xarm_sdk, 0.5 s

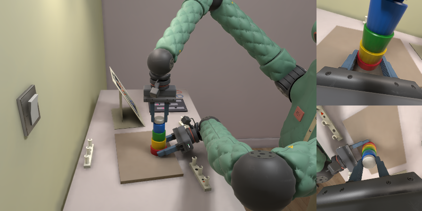R 721 2 155, 0 0 -100, 100 -7 0, 35. L 719 2 27, 93 5 -37, 5 -100 0, 61. Camera 814 861 597, -9 -91 -41, -100 9 2
right.set_servo_cartesian([721.4, 1.8, 155.3, -179.9, 0.1, 86.0])
right.set_gripper_position(274)
left.set_servo_cartesian([718.7, 1.6, 27.4, -179.9, -68.2, 2.7])
left.set_gripper_position(471)

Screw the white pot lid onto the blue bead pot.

right.set_servo_cartesian([721.4, 2.0, 152.8, -179.8, 0.2, 86.9])
right.set_gripper_position(357)
left.set_servo_cartesian([719.1, 1.8, 26.4, -180.3, -68.0, 3.2])
left.set_gripper_position(425)
